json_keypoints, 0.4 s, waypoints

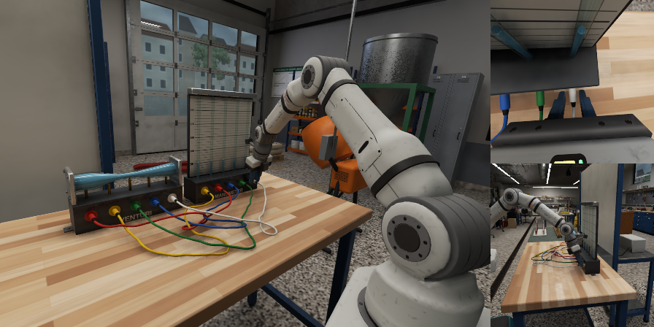R 664 -404 906, 30 -20 -93, -20 -97 15, 26. Camera 93 450 1237, 57 -78 -25, -80 -60 6
{"arm": {"points": [628.5, -379.6, 1017.8, 668.7, -381.3, 902.4, 659.7, -426.2, 909.2]}}

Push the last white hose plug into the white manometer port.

{"arm": {"points": [612.2, -361.5, 1063.1, 657.2, -342.1, 945.4, 640.3, -425.9, 956.7]}}
